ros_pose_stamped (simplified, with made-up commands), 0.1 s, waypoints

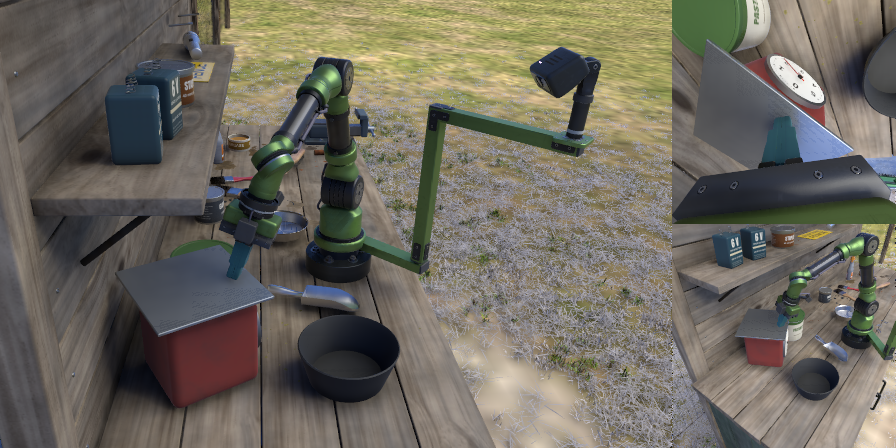R 436 88 215, 26 -18 -95, -46 84 -29, 0. Camera 1062 781 774, -72 -54 -44, -62 78 5
pose: {position: {x: 0.4363, y: 0.0882, z: 0.2153}, orientation: {x: -0.256, y: 0.953, z: -0.124, w: 0.103}}
gripper: {position: 0.0000}

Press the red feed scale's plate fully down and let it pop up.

pose: {position: {x: 0.4361, y: 0.0887, z: 0.2074}, orientation: {x: -0.256, y: 0.954, z: -0.118, w: 0.100}}
gripper: {position: 0.0050}
